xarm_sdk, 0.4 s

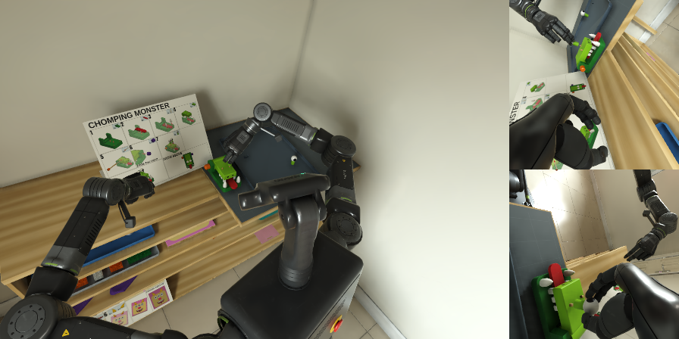R 572 -281 918, 41 11 -90, -32 95 -3, 21, tips 15 27 124, 24 61 125, 6 63 125, -10 43 56, -22 42 51. L 618 82 903, 47 0 -88, 0 100 0, 34, tips 15 -22 124, 23 -71 125, 6 -72 125, -10 -40 66, -22 -39 59. Base. Camera -25 289 1663, 46 -56 -69, -69 -71 12
right.set_servo_cartesian([572.4, -281.4, 918.4, -178.4, 25.2, -160.9])
right.set_gripper_position(183)
right.move_thumb(15.0, 26.5, 124.0)
right.move_index(24.0, 61.5, 125.2)
right.move_middle(6.5, 62.9, 125.3)
right.move_ring(-10.2, 43.2, 56.0)
right.move_little(-22.1, 42.0, 50.9)
left.set_servo_cartesian([617.7, 82.0, 903.2, -179.8, 28.1, -179.8])
left.set_gripper_position(301)
left.move_thumb(15.1, -22.4, 124.5)
left.move_index(23.4, -71.1, 125.5)
left.move_middle(6.3, -71.6, 125.5)
left.move_ring(-10.2, -40.0, 66.3)
left.move_little(-21.8, -38.6, 59.4)
base.move(0.0, 0.0, 0.0)

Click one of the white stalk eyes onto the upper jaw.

right.set_servo_cartesian([571.4, -282.6, 912.3, -175.5, 28.7, -161.5])
right.set_gripper_position(53)
right.move_thumb(16.0, 34.7, 122.1)
right.move_index(23.1, 56.9, 123.8)
right.move_middle(6.3, 60.0, 124.3)
right.move_ring(-10.3, 43.5, 55.7)
right.move_little(-21.7, 42.0, 50.9)
left.set_servo_cartesian([617.7, 81.9, 903.1, -179.8, 28.1, -179.8])
left.set_gripper_position(306)
left.move_thumb(14.5, -22.6, 124.5)
left.move_middle(6.3, -71.8, 125.5)
left.move_ring(-10.3, -40.0, 66.4)
left.move_little(-21.5, -38.6, 59.4)
base.move(0.1, -0.1, 0.0)
